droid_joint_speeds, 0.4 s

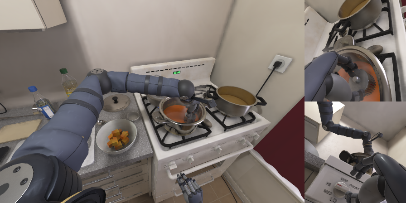R joints 21 16 -86 54 34 83 0, 382 47 822, 50 86 1, 1 -2 100, 35, tips 15 22 125, 23 72 125, 6 72 125, -10 40 66, -21 39 60. L joints 94 37 -97 101 60 -65 62, 600 108 1047, 0 0 -100, -99 17 0, 33, tips 15 -24 124, 23 -71 125, 6 -74 125, -10 -41 61, -22 -40 55. Torso joints 749. Base. Head 32 38. Camera 123 46 1473, 67 42 -61, 53 -85 0

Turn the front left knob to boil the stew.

[0.00, 0.00, 0.00, 0.00, 0.00, 0.00, 0.00, 0.64, 0.000, 0.000, 0.000, 0.000, 0.000, 0.000, 0.000, 0.000, 0.000, 0.000, 0.000, 0.000, 0.000, 0.000, 0.000, 0.00, 0.00, 0.00, 0.00, 0.00, 0.00, 0.00, 0.65, -0.001, -0.006, 0.002, 0.002, -0.004, 0.001, 0.000, 0.004, -0.001, 0.000, 0.001, 0.004, -0.002, -0.001, 0.009, 0.000, 0.000, 0.000, 0.000, 0.00, 0.00]
